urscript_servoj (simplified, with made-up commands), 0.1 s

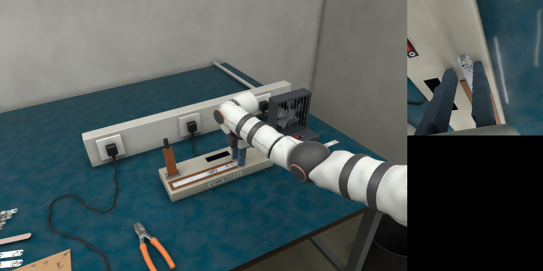R joints 64 27 32 11 -95 -76, 521 -458 49, 5 -4 -100, -80 60 -6, 28. Torso joints 655. Camera 232 224 637, 44 -71 -55, -87 -48 -7
servoj([1.1144, 0.4766, 0.5638, 0.1896, -1.6549, -1.3318])
rq_move(180)
set_torso([0.655])

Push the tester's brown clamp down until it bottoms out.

servoj([1.1124, 0.4765, 0.5712, 0.1902, -1.6602, -1.3305])
